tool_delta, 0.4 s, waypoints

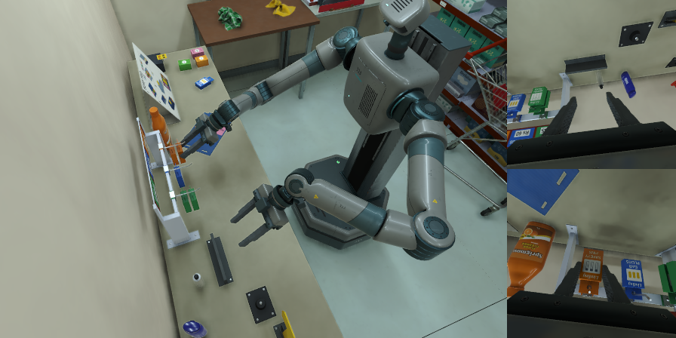R -297 947 769, -77 58 -28, 34 0 -94, 49. L -47 866 376, -66 71 -25, 35 0 -94, 72. Base. Camera 1093, 0 81 58, 100 0 0

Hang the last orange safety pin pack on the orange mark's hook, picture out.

R501500500500500500523 L500500500 B500500500
